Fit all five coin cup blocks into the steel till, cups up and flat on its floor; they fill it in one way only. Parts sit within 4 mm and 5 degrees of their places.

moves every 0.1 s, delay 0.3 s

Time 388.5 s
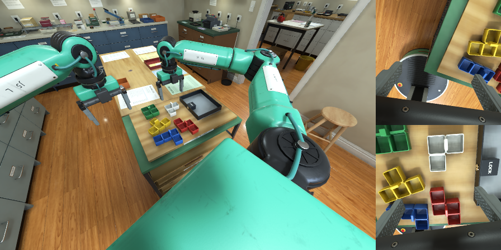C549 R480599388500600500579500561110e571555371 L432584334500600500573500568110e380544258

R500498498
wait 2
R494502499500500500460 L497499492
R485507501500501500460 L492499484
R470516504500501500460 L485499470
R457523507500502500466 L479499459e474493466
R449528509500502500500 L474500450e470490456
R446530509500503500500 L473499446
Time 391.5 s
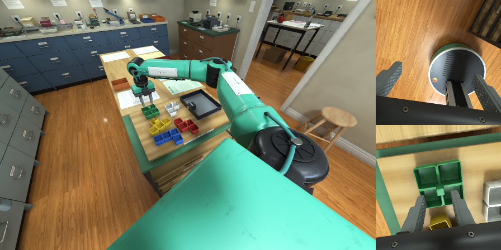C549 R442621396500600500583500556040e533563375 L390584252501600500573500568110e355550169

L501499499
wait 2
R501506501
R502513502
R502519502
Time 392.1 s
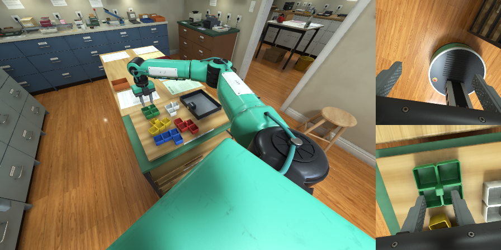C549 R442621397500600500583500556040e533563375 L391584252500600500573500568110e355549168

R501519501500500500494
R501515500
R501509499
R501504500
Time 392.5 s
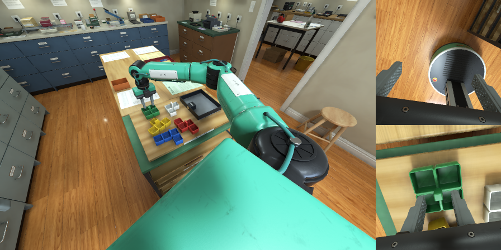C549 R442627398500600500583500556040e533566374 L391584252500600500573500568110e355549168

hold
hold
R500498499500500500466
hold
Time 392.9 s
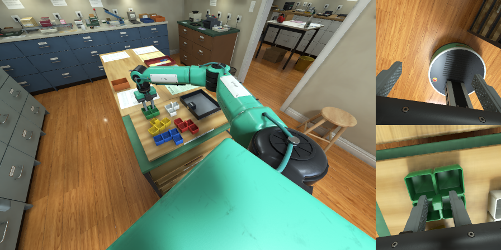C549 R443631398500600500583500556034e533567374 L391584252501600500573500568110e355550168

hold
hold
hold
hold
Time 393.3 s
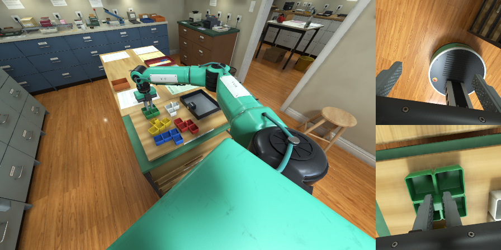C549 R442631398500600500583500556013e533567374 L391584252501600500573500568110e355550168

R501487499
R501475499
R502462499
R505460499
R516469500
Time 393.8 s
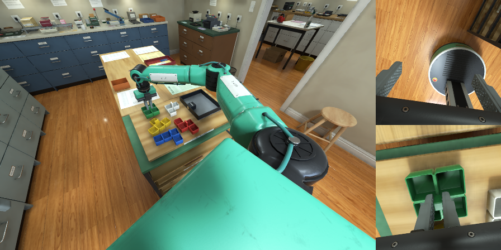C549 R442626398500600500583500556013e533565374 L391584252501600500573500568110e355549168

R530483500e526492502
R547493501e544495501
R560497501500501500500e554496499
R568499501
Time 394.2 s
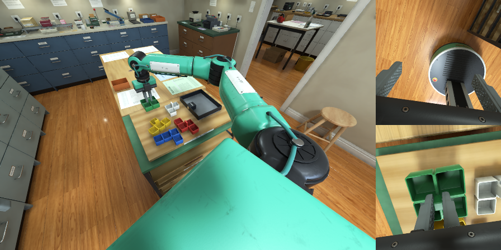C549 R449614398500600500583500556013e540560375 L391584252501600500573500568110e355550169

R569499501
R570499501
R570500500500501500500
R570499500
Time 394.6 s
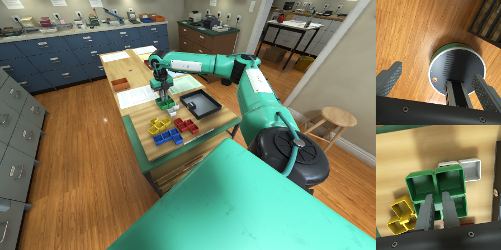C549 R474613398500600500583500556013e565559373 L390584252500600500573500568110e355549168

R568499500
R563499501499501499500
R555501501
R539507500500501499500
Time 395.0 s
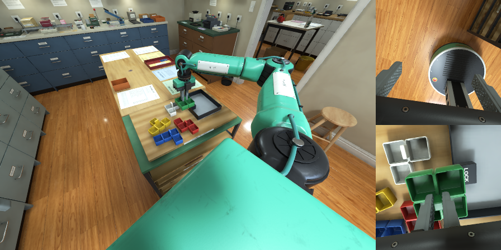C549 R503614399499600501584500555013e590559364 L390584252501600500573500568110e354550168

R523512499
R510514499
R503512499
R500507499
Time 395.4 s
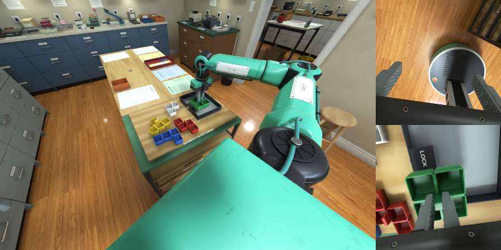C549 R520617399500600500584500554013e603560356 L390584252500600500573500568110e354550169

hold
hold
hold
hold
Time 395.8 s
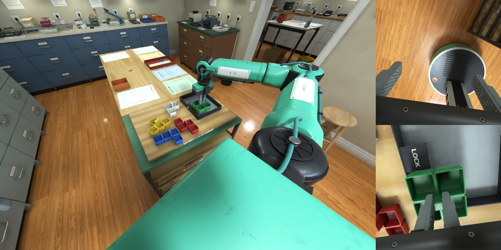C549 R521620399500600500584500554013e603560355 L390584252500600500573500568110e354550169

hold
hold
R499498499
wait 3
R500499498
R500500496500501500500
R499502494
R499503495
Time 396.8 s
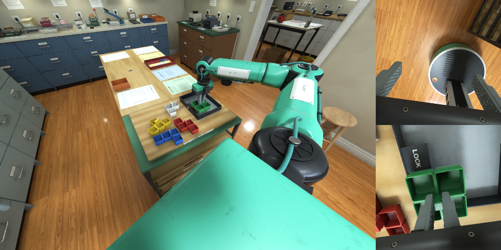C549 R521620399500600500584500554013e603560356 L390584252500600500573500568110e354550169

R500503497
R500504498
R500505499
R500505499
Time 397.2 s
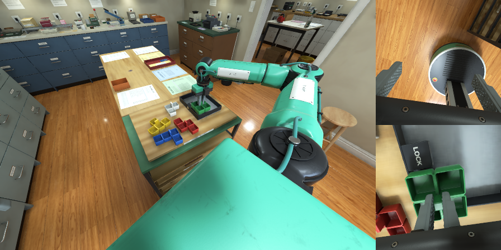C549 R520622398500600500585500553013e603560356 L390584252500600500573500568110e354550169

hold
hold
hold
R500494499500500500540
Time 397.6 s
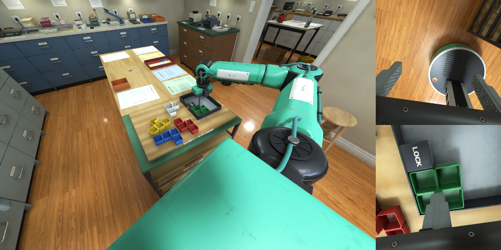C549 R520624398500600500585500553000e603561356 L390584252500600500573500568110e354550169

R500490498
R497487495
R493488489
R485492478500499500500
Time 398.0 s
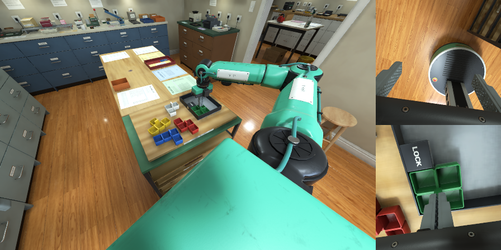C549 R520622397500600500585500553023e603560356 L390584252500600500573500568110e354550169

R478497467500498500500
R472499459500498500500
R470500455500498500500
R470502455500498500500
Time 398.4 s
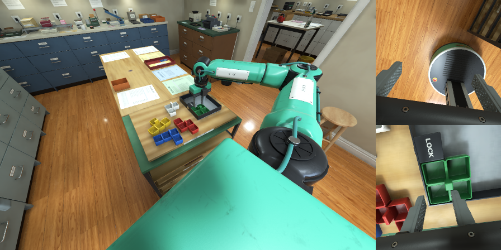C549 R514619389500600500584500554040e602560357 L390584252500600500573500568110e354550169

R473505459
R480505471499499500500
R488504481499499500500e488500507
R495501491
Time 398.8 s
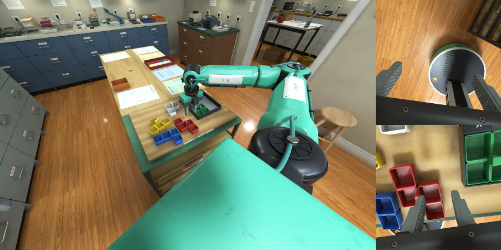C549 R502620372500600501583499556040e595562361 L390584252500600500573500568110e355550169

hold
hold
hold
R499506500
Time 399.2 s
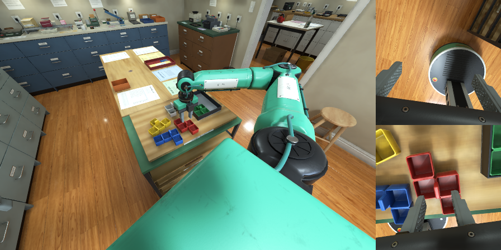C549 R499622367501600500582500557040e591563363 L390585252500600500573500568110e354550169

R498513500
R498519500
R499520500500500500488
R500516499
R501510499
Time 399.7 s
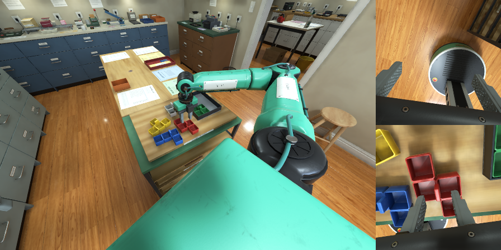C549 R498626368501600500582500557040e591564364 L390584252500600500573500568110e355550169

R501504499
hold
hold
R500499499500500500472
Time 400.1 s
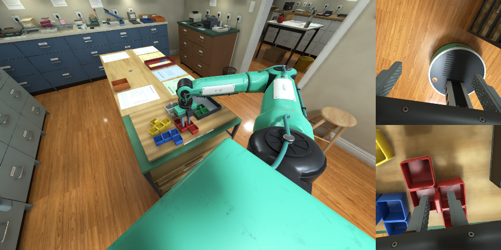C549 R498632368501600499582500557028e590565364 L390584252500600500573500568110e355550169

hold
hold
hold
hold
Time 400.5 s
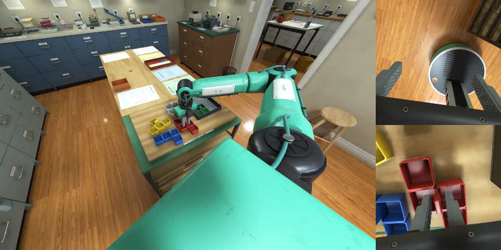C549 R498632368501600499582500557007e590565364 L390584252500600500573500568110e355550169

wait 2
R501488499
R501475499
R500463500
R500459503
R502469512
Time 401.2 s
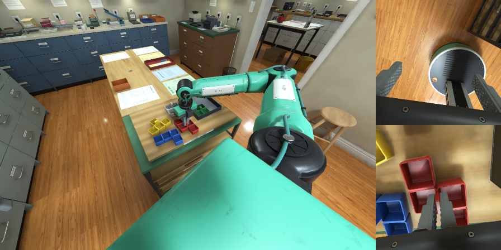C549 R498630367501600499582500557007e591564363 L390584252500600500573500568110e355550168

R504483523501501500500
R505494538
R506497549e497496502 Le500500500
R508499555500501500500
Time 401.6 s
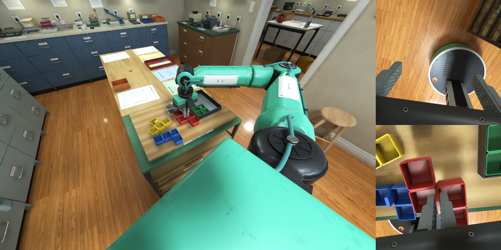C549 R499616371501600499582500557007e591562363 L390584252500600500573500568110e355550169

R508498557
R508499556
R507499556501501500500
R507500552
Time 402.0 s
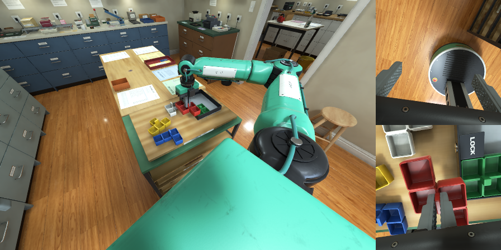C549 R501614392501600499583500556007e590560364 L390583252500600500573500568110e355549168

R506501545
R505507532
R503512519
R501515508501501500500
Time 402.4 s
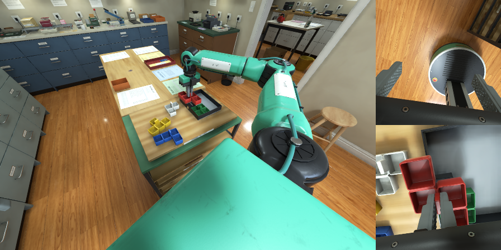C549 R504615414501600499584500555007e583561367 L390584252500600500573500568110e355549168

R500512501
R500507498
hold
hold
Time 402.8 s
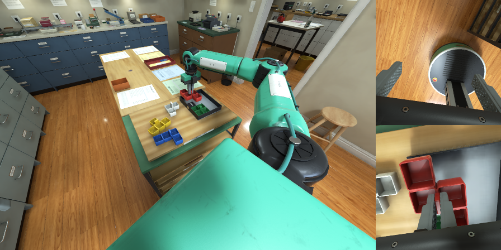C549 R505620422501600499584500554007e581562368 L390584252500600500573500568110e355549168

hold
R501499499
R503501499
R504503498
R502504498
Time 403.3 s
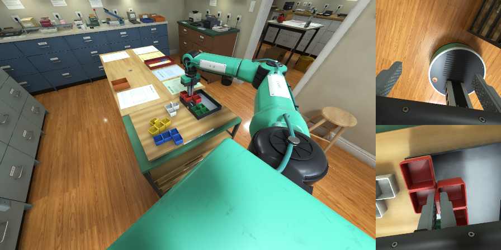C549 R505621421501600500584500554007e582563368 L390584252500600500573500568110e355549168

R501504498
R500505499
R500505499
R500504499
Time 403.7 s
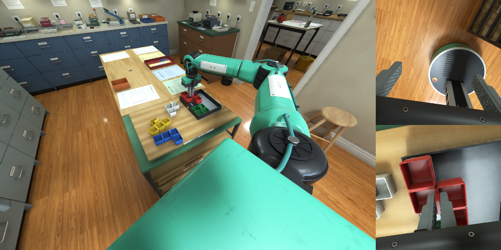C549 R506623421501600500584500554007e582563367 L390584252500600500573500568110e355549168

R500504499
R500504499
R500505499
R500504499
